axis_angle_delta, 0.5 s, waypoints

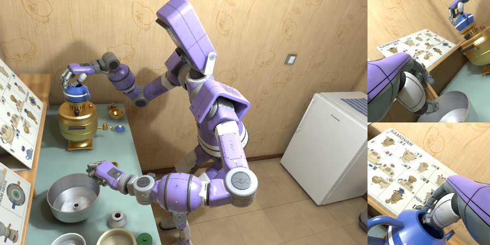R 605 -192 339, 57 12 -81, 80 17 58, 0, tips 15 39 124, 24 54 125, 5 53 125, -10 43 56. L 509 233 202, 46 -45 -77, -54 54 -64, 34, tips 15 -23 124, 24 -71 125, 6 -71 125, -10 -40 66. Base. Camera 527 893 909, -35 -75 -56, -93 32 16

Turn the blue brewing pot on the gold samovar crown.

right position: 0.0 -1.2 0.0; rotation: 0.01 0.01 -1.00 20.6; thumb: 0.3 2.4 -1.1; index: -0.2 -0.9 -0.3; middle: 0.0 -1.1 -0.6; ring: 0.0 -0.1 0.0
left position: 0.0 -0.1 0.0; rotation: -0.77 -0.32 -0.56 0.2; gripper: 3.3; thumb: 0.0 0.0 0.0; index: 0.0 0.0 0.0; middle: 0.0 -0.1 0.0; ring: 0.0 0.0 0.0
base: 0.0 0.0 0.0
